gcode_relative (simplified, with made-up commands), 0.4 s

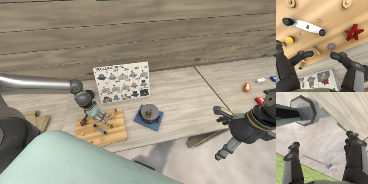R 349 -234 1183, 0 1 -100, 97 -26 -1, 126, tips 0 -75 145, 23 74 147, 0 74 147, -23 74 147. L 340 416 906, 1 -2 -100, -3 100 -2, 41, tips 0 30 128, 23 -103 129, 0 -29 130, -23 -103 129. Base. Head 20 51. Camera 124 28 1610, 59 22 -78, 34 -94 0

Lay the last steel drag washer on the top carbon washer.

T1 G91 G1 X0.3 Y0.2 Z-0.1
T2 G91 G1 X7.0 Y31.3 Z-16.4 A0.3 B-0.1 C0.8 S41.1
